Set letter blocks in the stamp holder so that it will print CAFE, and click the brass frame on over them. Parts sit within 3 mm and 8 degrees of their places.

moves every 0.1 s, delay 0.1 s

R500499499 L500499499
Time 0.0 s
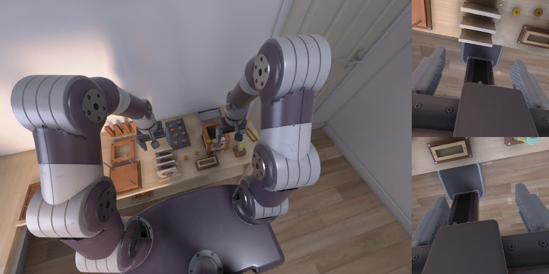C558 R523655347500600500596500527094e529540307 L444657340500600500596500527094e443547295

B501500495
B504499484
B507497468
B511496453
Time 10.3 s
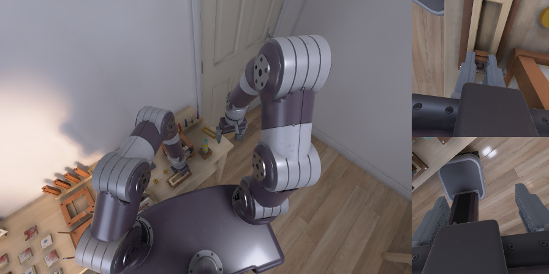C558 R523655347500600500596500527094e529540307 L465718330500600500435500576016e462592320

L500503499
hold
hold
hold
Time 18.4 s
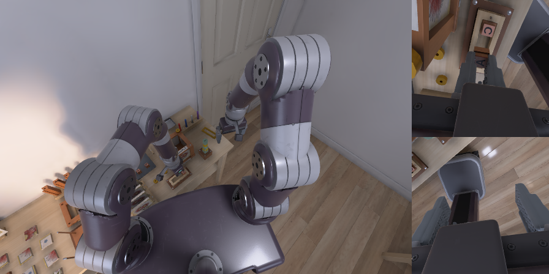C558 R523655347500600500596500527094e529540308 L460710326500600500568500427016e457584313

L500505499
hold
hold
hold
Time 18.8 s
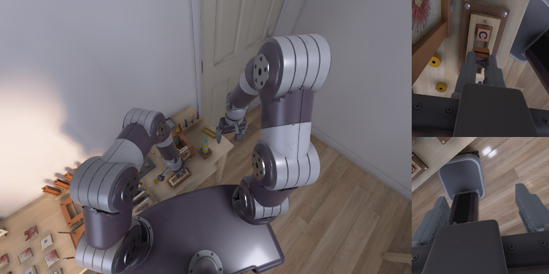C558 R523655347500600500596500527094e529540308 L460712326500600500565500424016e458587314

hold
hold
hold
L499500499
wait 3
L500504499
L499509500
Re500500500 L499510500e499511499
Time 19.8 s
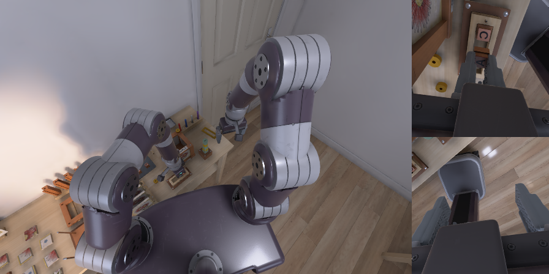C558 R523655347500600500596500527094e529540308 L460713326500600500565500424016e457587314

L500507500e499508497
Re500501500 L501505500e500507498
L502505501
L502505501
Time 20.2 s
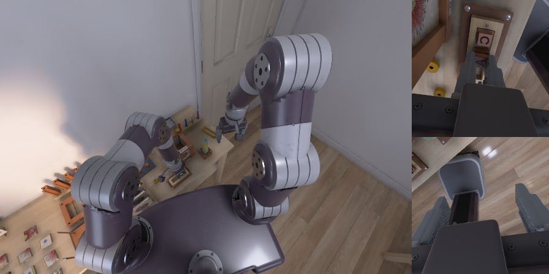C558 R523655347500600500596500527094e529540307 L460716327500600500565500424016e457591314

L502505500
L501505499
L500504499
hold
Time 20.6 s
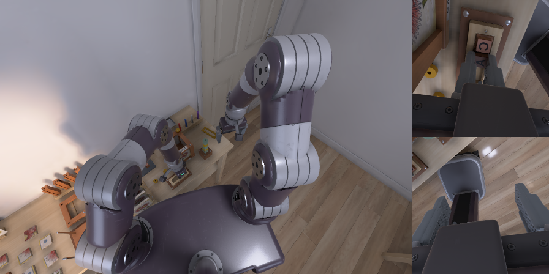C558 R523655347500600500596500527094e529540307 L461719327500600500565500424016e458593314

hold
hold
L499499499500500500512
hold
hold
